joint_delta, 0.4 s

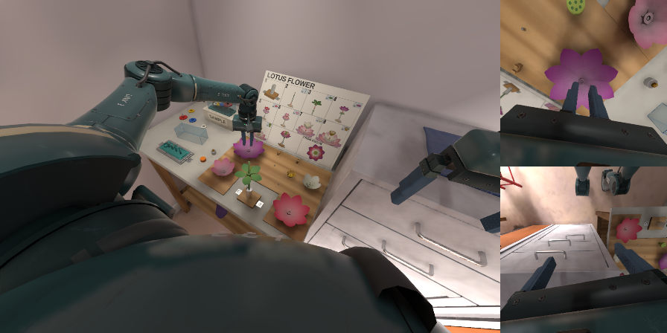R joints 133 40 -114 120 -59 80 -121, 356 -138 302, 0 0 -100, -20 98 0, 110. L joints 88 45 -112 66 -81 69 -135, 550 358 56, -1 -1 -100, -43 90 0, 20. Torso joints 398. Base. Head 34 49. Camera 94 43 536, 55 36 -76, 55 -83 0

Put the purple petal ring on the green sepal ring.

L496496500493499495498500 B500500500
